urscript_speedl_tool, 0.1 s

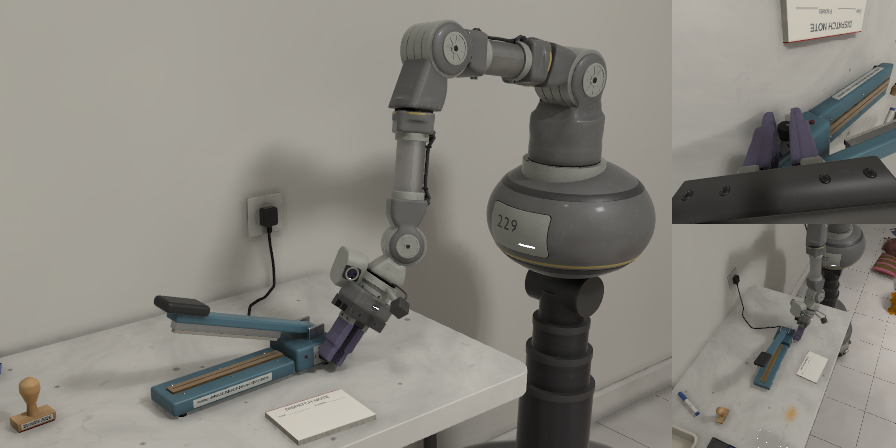R -9 673 1406, -55 79 -26, -61 -60 -52, 18. Camera 706, 0 30 95, 100 0 0

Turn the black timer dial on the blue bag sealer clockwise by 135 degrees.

speedl(in_tool([-0.003, -0.002, 0.003, -0.73, -0.02, 0.11]), a=5)
rq_move(255)
